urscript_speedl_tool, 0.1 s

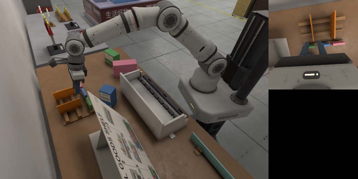R -263 528 553, -18 98 -10, -47 0 88, 32. Base. Camera 665, 1 69 72, 100 -2 0

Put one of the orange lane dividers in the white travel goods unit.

speedl(in_tool([0.145, 0.003, 0.124, 0.02, 0.04, -0.16]), a=5)
rq_move(181)
set_base([0.000, 0.000, 0.00])
